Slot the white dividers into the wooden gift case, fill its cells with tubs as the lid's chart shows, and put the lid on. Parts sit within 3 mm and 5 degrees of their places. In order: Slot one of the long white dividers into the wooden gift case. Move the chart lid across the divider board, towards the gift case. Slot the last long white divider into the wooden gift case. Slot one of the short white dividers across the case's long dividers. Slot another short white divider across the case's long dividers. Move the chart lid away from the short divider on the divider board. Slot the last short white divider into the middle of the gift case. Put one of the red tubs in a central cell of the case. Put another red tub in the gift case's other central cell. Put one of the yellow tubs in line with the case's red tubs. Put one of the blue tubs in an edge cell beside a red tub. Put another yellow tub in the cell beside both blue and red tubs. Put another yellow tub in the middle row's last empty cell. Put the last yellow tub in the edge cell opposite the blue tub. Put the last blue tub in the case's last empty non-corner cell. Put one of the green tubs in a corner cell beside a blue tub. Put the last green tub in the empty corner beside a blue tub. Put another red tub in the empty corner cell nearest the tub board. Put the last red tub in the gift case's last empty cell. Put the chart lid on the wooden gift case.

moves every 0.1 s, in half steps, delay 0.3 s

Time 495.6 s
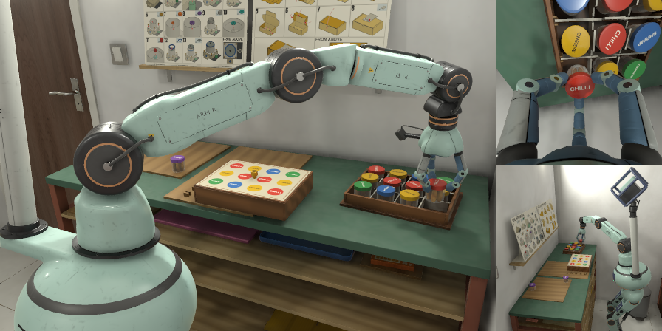C522 R610611482507599510590489543039t500473646i524514646m476514647e522537457

R500508500
hold
R500500500
hold
hold
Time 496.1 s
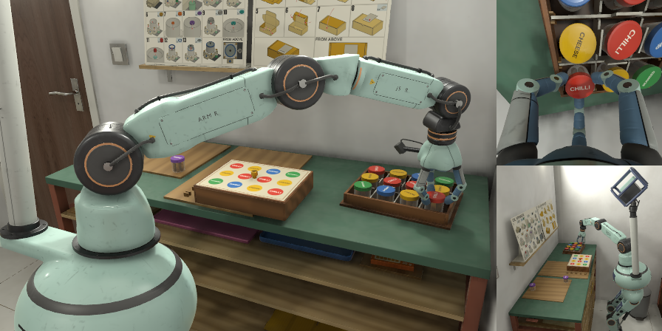C522 R610617482507599510590489543039t500473646i524514646m476514647e522538457

R500502500
R500504500
R500504500
Rt500510496i485493494m515493494
Rt500504499i495497499m505498499
Rt500499500i501500500m499501500
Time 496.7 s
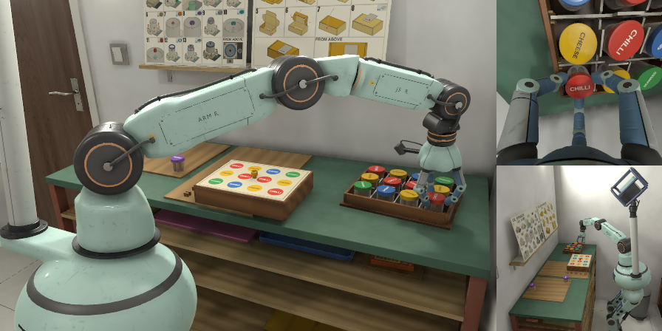C522 R610618482507599510590489543039t500473646i524514646m476514647e522538457

Rt500497500i503501500m497502500
Rt500495500i504502500m496502500
Rt500495500i504502500m495503500
Ri502502500m497502500
Ri501501500
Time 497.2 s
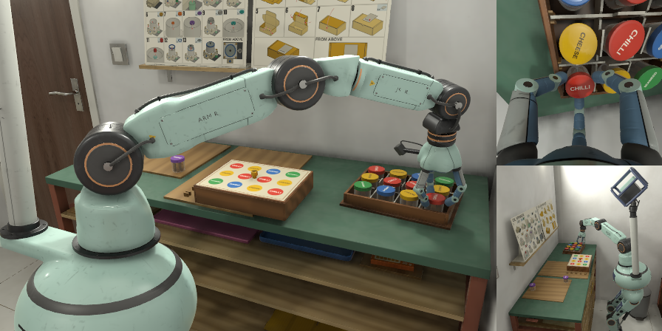C522 R610618482507599510590489543045t500470647i527515647m474515647e522539457

hold
hold
R499474498t500505500i495497500m505497500
R497446500
R484422505t500505500i495497500m505497500
R467416512i498499500m502499500
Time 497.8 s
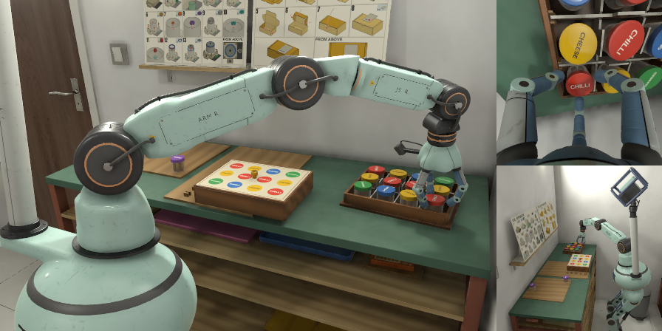C522 R610617482507599510590489543052t500466647i529517647m470517647e522538457

R438438524t500505499i494496498m506496498
R412470533501498502500t500503500i498499500m502499500
R397484536503498500500t500505498i493496497m507496497
R395488536t500499500i501500500m500500501
R395492536500498500500t500499501
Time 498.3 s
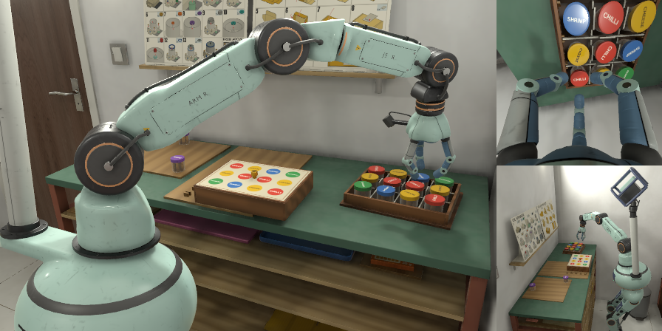C522 R597599486507599511589489543035t500474646i522513646m478513646e511516459

R394494538500498500500
R394494538501498502500
R397496536
R399498535503498500500
R397500536
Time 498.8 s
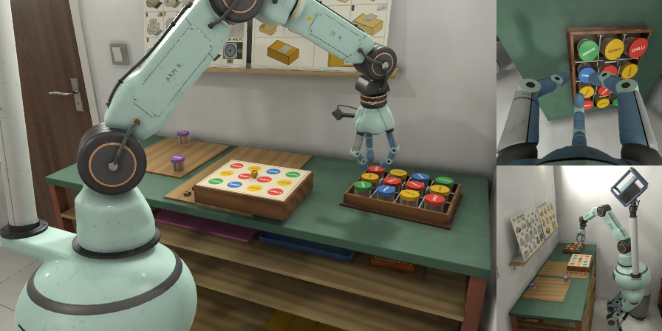C522 R572597496509599512589487545035t500474647i522512646m478513647e494498462

R396500537
R397502536501498502500
R397506536
R397508536502498499500
R400508537
